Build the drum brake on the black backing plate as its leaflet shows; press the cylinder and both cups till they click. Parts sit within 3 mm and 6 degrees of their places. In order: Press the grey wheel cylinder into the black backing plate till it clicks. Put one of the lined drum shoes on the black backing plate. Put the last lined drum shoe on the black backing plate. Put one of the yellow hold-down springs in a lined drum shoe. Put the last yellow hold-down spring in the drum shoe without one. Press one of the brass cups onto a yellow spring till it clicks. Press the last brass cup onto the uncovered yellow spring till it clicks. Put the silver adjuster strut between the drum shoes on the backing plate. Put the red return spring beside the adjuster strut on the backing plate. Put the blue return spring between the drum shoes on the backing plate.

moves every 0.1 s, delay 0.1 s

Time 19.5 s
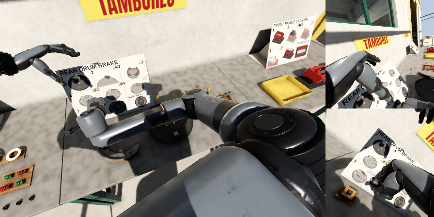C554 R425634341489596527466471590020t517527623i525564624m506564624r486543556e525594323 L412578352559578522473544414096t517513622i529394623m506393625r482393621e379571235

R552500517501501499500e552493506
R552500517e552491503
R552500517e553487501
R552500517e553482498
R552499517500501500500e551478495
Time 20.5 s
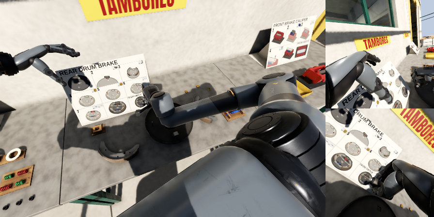C554 R481635360490596527468471590020t517527623i525564624m506563624r486543556e580575322 L412578352559578522473544414096t517513622i529394623m506393625r482393621e379571235

R540511514
R525523509500501500500
R512530504
R504528501
R501520500
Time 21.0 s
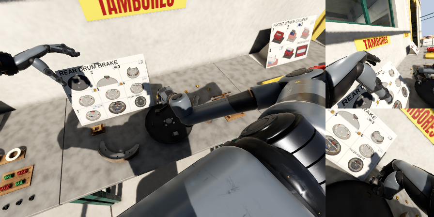C554 R496645365490596527468472591020t517527623i525564624m506563624r486543556e590568316 L412578352559578522473544414096t517513622i529394623m506393625r482393621e379571235

R500509499
R500502499
hold
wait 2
R500499500
hold
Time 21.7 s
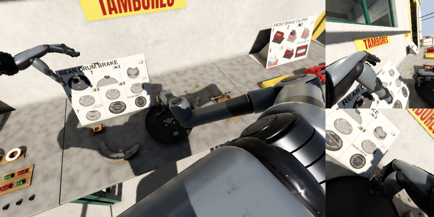C554 R496649365490596527468471591020t517527623i525564624m506563624r486543556e589571315 L412578352559578522473544414096t517513622i529394623m506393625r482393621e379571235

hold
R501500499
R502502499500499500500
R502504499500498500500
R501505499
R500505499
R500505500
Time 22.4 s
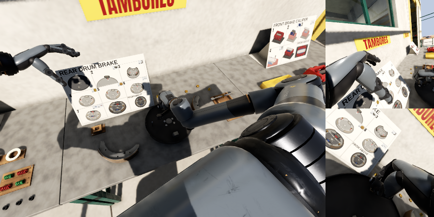C554 R497651365490596527467472590020t517527623i525564624m506563624r486543556e590572314 L412578352559578522473544414096t517513622i529394623m506393625r482393621e379571235

R500505500
hold
hold
hold
hold
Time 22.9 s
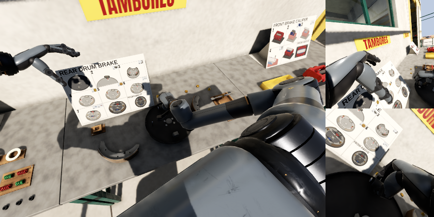C554 R497653364490596527467472590020t517527623i525563624m506563624r486543556e589573314 L412578352559578522473544414096t517513622i529394623m506393625r482393621e379571235

R500500500501500500500
R500502500e498499502
R500504500
R500505500
R501507500
R501509500
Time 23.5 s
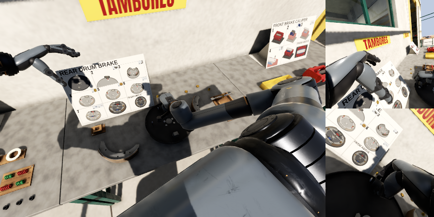C554 R497654365490596528467471590020t517527623i525564624m506564624r486543556e589574315 L412578352559578522473544414096t517513622i529394623m506393625r482393621e379571235

R501510500
hold
R500501502500500500500
R500500502499500500500
hold
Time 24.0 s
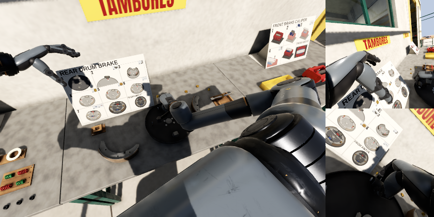C554 R497654365490595528467470589020t517528623i525564624m506564624r486543556e588574315 L412578352559578522473544414096t517513622i529394623m506393625r482393621e379571235

hold
hold
hold
R501500501t504523493i499489497
R501498501
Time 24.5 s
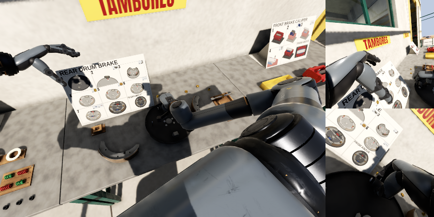C554 R497654365490596527467471590020t517527623i525564624m506563624r486543556e589574315 L412578352559578522473544414096t517513622i529394623m506393625r482393621e379571235

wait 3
Rt501512497i500494498m500495498
Rt499500500i500499500m500499500
Rt500499500i500501500m500501500
Rt500499500i500502500m500502500
Rt500499500i500503500m500503500
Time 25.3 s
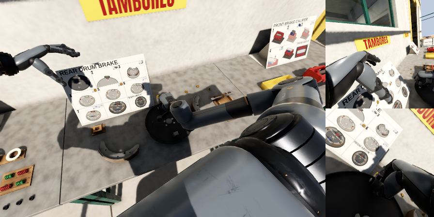C554 R497653365490596527467471590024t517524623i525564625m506564625r486543556e589573315 L412578352559578522473544414096t517513622i529394623m506393625r482393621e379571235

Rt500499500i500503500m500503500
Rt500497500i501506500m500506500r500499504
Rt500496500r500499505
Rt500498500r500499505
Rt500501500r500499506
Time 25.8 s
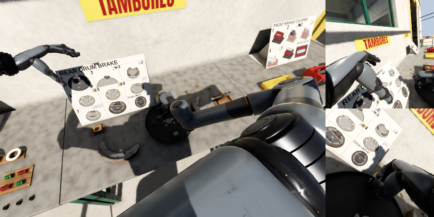C554 R497653365490596527467471590034t517520624i526571625m506571625r487542560e589573315 L412578352559578522473544414096t517513622i529394623m506393625r482393621e379571235

Rr500499505
Rr500499504
hold
Rr500500501
hold
R500498500 L500498500
R500493500e499493501 L500493500e500493500
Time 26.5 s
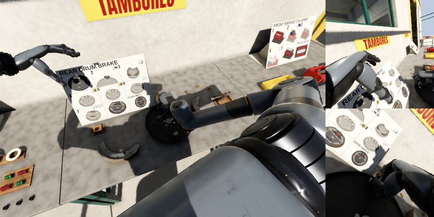C554 R497653365490596527467471590033t517522624i526571625m506571625r487540566e589573315 L412578352559578522473544414096t517513622i529394623m506393625r482393621e379571235

R500485500e499485501 L500485500e500485500
R500478499e500479500 L500478499e500479500
R500473499e501476500 L500473499e500477500
R500475500e500477500 L500475499e500477500
R500478500500500499500e500479500 L500478500e500478500
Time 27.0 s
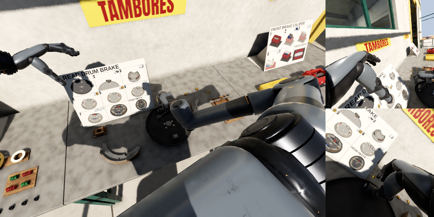C554 R497652365490596527467471590033t517522624i526571625m506571625r487540566e589572315 L412577352559578522474544414096t517513622i529394623m506393625r482393621e379571235

R500479500e500479500 L500479500e500479500
R500479500e500478500 L500479500e500479500
R500478500e500478500 L501478500e500478500
R500478499e500478500 L501478500e500478500
R500480499e500479500 L500480500e500479500
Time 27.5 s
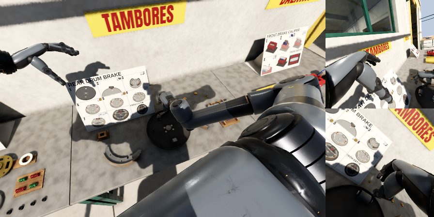C554 R497652365490596527467471590033t517522624i526571625m506571625r487540566e589572315 L412577352559578522473544414096t517513622i529394623m506393625r482393621e379571235

R500486500e499483500 L500486500e500482499
R500493500e499491500 L500493500e501489499
hold
hold
hold
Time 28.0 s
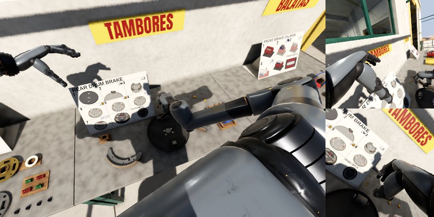C554 R497654365490596527467471590033t517522624i526571625m506571625r487540566e589574315 L412579352559578522473544414096t517513622i529394623m506393625r482393621e379571235

hold
R497502498498496496500t500502500i500498500m500498500
R494505496496492491500t500503500i500499500m500499500
R492507495495490487500t500509498i500496499m500496499r500500498
R491508494495489486500t500501500i500499500m500499500r500500501
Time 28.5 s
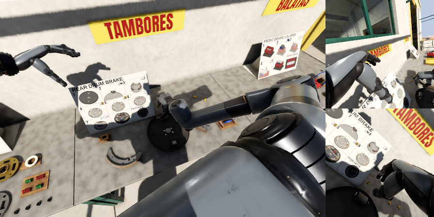C554 R496655364495597524460476588030t517523624i526570625m506570625r487540566e587573316 L412578352559578522473544414096t517513622i529394623m506393625r482393621e379571235

R491508494495489486500t500506499i500496500m500496499r500500499
R492509494495489486500t500497501i500500501m500500501r500500501
R492509493495489486500
R492508493495489485500i500501500
R491508493495488486500
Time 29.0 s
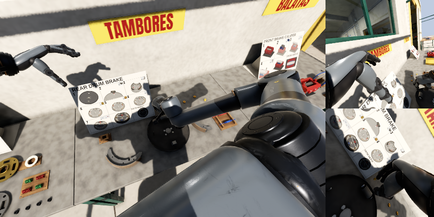C554 R492660360517597516439497579025t517526623i525568625m506568625r487540566e580573322 L412578352559578522473544414096t517513622i529394623m506393625r482393621e379571235

R490508493494488486500
R490507491494487488500
R489505488494486490500
R488503486494485492500
R486501485493483493500e485494510
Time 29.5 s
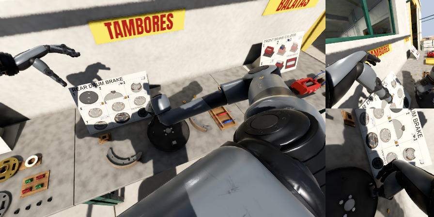C554 R488664355536592513424521561027t517525624i525568625m506568625r487540567e571574328 L412579352559578522473544414096t517513622i529394623m506393625r482393621e379571235

R486500485493483495500e486493509
R486499484493483496500
R486500484493483495500
R486499484493483495500
R486499484493483496500
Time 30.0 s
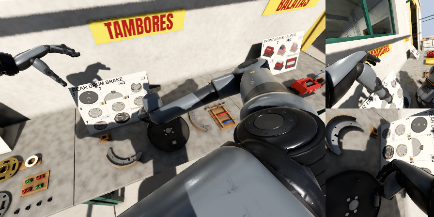C554 R481664347542590514412536531027t517525624i525568625m506568625r487540567e563571332 L412578352559578522473544414096t517513622i529394623m506393625r482393621e379571235

R486499484493483496500
R487500484493484496500
R487500484493484495500
R486500484493483496500
R485500483493483496500
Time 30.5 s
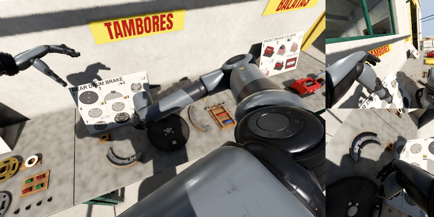C554 R474664339544588516411545497027t517525624i525568625m506568625r487540567e554570336 L412578352559578522473544414096t517513622i529394623m506393625r482393621e379571235

R486501481493483497500
R486502481493483499500
R486503480493483502500
R485503479493482503500
R486504479493483504500e487503500
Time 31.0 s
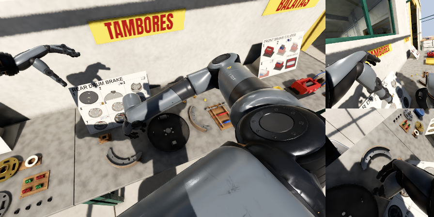C554 R466665329541589518419545463027t517525624i525568625m506568625r487540567e544571337 L412579352559578522473544414096t517513622i529394623m506393625r482393621e379571235

R486505480493483505500e487503500
R486505480494483505500e488504499
R486505480494483505500
R487505480493483505500
R487505481493484505500
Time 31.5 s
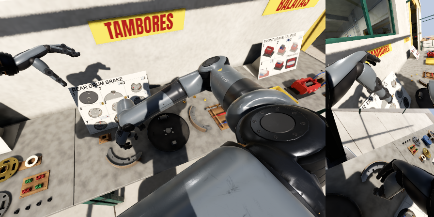C554 R458668318528594518433533433027t517525624i525568625m506568625r487540567e537573337 L412578352559578522473544414096t517513622i529394623m506393625r482393621e379571235

R486505481493483506500
R487505481493483505500
R487505480494483505500
R486505480494483505500
R486505480493484505500
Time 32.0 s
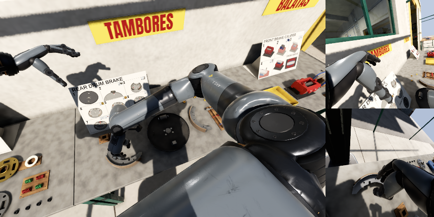C554 R450671307513598512455517412027t517525624i525568625m506568625r487540567e529578334 L412578352559578522473544414096t517513622i529394623m506393625r482393621e379571235

R487505481493484505500
R488505483494485505500
R489504485495487504500
R491503488496490503500
R493503490497492502500
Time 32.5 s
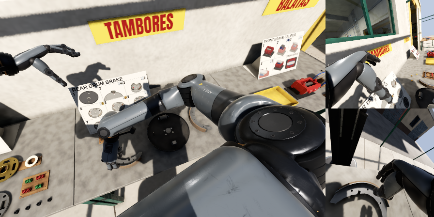C554 R443673297503600503481503402027t517525624i525568625m506568625r487540567e520584329 L412578352559578522473544414096t517513622i529394623m506393625r482393621e379571235

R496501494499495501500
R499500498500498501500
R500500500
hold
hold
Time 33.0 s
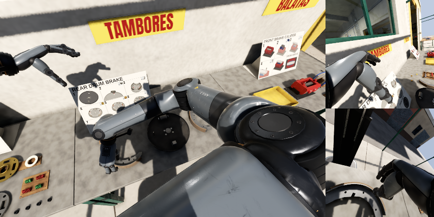C554 R441674294500600500489500401027t517525624i525568625m506568625r487540567e518586327 L412578352559578522473544414096t517513622i529394623m506393625r482393621e379571235

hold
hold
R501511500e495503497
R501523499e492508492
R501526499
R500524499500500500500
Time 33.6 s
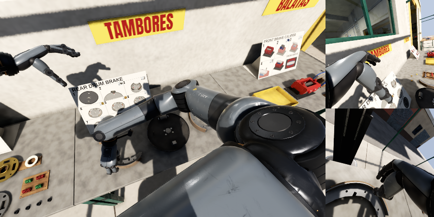C554 R441679294500600500489500401027t517525624i525568625m506568625r487540567e516587326 L412578352559578522473544414096t517513622i529394623m506393625r482393621e379571235

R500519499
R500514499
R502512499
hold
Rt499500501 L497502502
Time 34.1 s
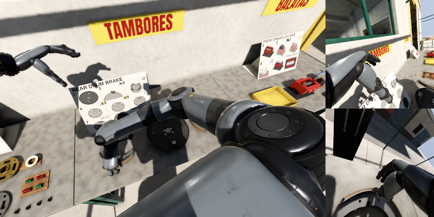C554 R439686295500600501489501401027t517525623i525568625m506568625r487540567e513591323 L412578352559578522473544414096t517513622i529394623m506393625r482393621e378572236

hold
R501508500
R500497500
R496484501
R487477503t500500501
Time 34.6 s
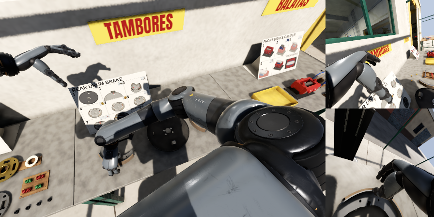C554 R440685295500600502489502401027t516525624i525568625m506568625r487540567e514590323 L412579352559578522473544414096t517513622i529394623m506393625r482393621e379571235

R480477506
R481483506t501500500
R484488505
R489493504
hold
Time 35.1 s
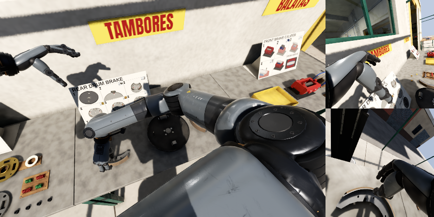C554 R432675297500600500489500401027t517525624i525568625m506568625r487540567e509587323 L412578352559578522473544414096t517513622i529394623m506393625r482393621e379571235

R499500501
R500500500500499500500
hold
hold
R500500500
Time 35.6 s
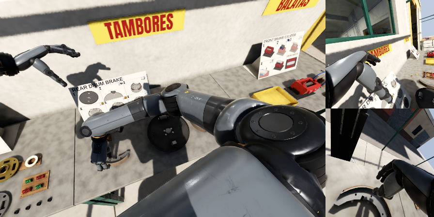C554 R430675298500600500490500401027t517525624i525568625m506568625r487540567e507587322 L412579352559578522473544414096t517513622i529394623m506393625r482393621e379571235

hold
hold
R490509500500503500500e488501492
R481518500500506500500
R479523499500506499500
R483524499500504500500
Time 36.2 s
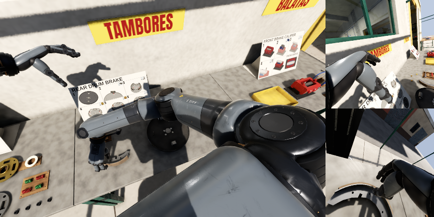C554 R425680298501600500485500401027t517525624i525568625m506568625r487540567e502588318 L412579352559578522473544414096t517513622i529394623m506393625r482393621e379571235

R491522499
R499517500
R501509501
R501503501
hold
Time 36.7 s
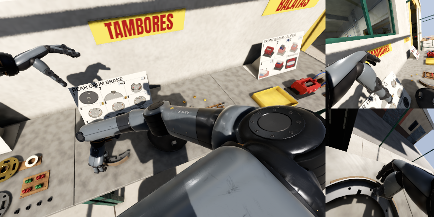C554 R422688298501600500482500402027t517525624i525568625m506568625r487540567e494592308 L412579352559578522473544414096t517513622i529394623m506393625r482393621e379571235

hold
Rt500504500i500497500m500496500
Rt500506500i500495500m500494500
Rt500506500i500495500m500494500
Rt500506500i500495500m500494500
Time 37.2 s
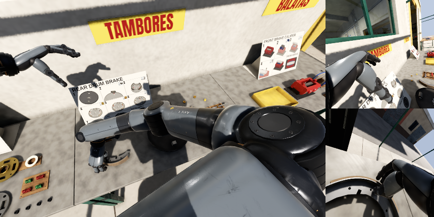C554 R422688298500600500482500402019t517529624i525565625m506564625r487540567e495592308 L412579352559578522473544414096t517513622i529394623m506393625r482393621e379571235

Rt500506500i500495500m500494500
Rt500506500i500495500m500494500
Rt500506500i499495500m500494500
Rt500501499i499494500m500494499
Ri499494500m500498499
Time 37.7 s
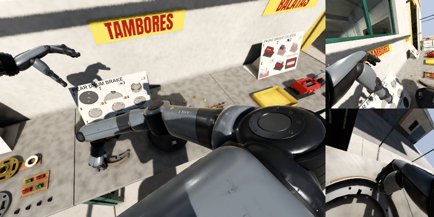C554 R422688298500600500482500402005t517535625i524557625m506556626r487540567e495592308 L412579352559578522473544414096t517513622i529394623m506393625r482393621e379571235

Rt500504499i500499500m500497499
Rt501516496i500496498m500494497r500500499
Rt503525491i499492496m500489495r500500497
Rt504530487i499487494m500486492
R500498499r500500497
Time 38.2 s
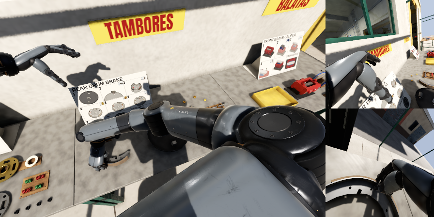C554 R422688298500600500482500402001t517537624i524555625m506555625r487540565e495592308 L412579352559578522473544414096t517513622i529394623m506393625r482393621e379571235

R499488499m500485492r500500497
R499475500r500500497
R500461501500501500500r500500497e517483531
R502450501
R506448503500505499500m500487493r500501497
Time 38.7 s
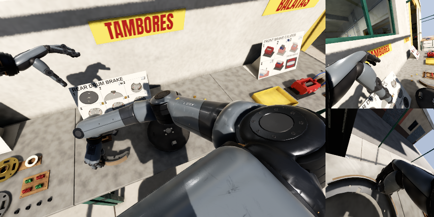C554 R422676298500600500482500402001t517537624i524555625m506553625r487540560e499588316 L412579352559578522473544414096t517513622i529394623m506393625r482393621e379571235

R510453504500510499500
R515470506500514499500
R518487508500517500500r500501499e532490519
R519498509499519499500e531492515
R518499508499519499500
